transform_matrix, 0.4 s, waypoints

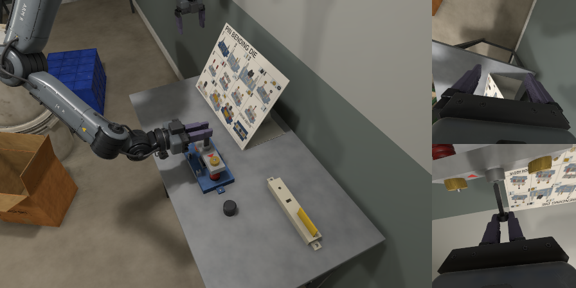R 306 -353 187, 90 42 -12, -42 91 0, 21. L 220 220 213, 0 0 -100, 84 54 0, 94. Base. Camera 349 -947 818, -2 65 -76, 100 2 -1
right matrix: -0.114 -0.422 0.899 0.306 -0.050 0.906 0.419 -0.353 -0.992 0.003 -0.124 0.187; gripper: 0.021
left matrix: -0.544 0.839 -0.001 0.220 0.839 0.544 -0.003 0.220 -0.002 -0.002 -1.000 0.213; gripper: 0.094
base: 0.000 0.000 0.000

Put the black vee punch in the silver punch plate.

right matrix: -0.103 -0.418 0.902 0.306 -0.044 0.908 0.416 -0.352 -0.994 0.003 -0.112 0.183; gripper: 0.012
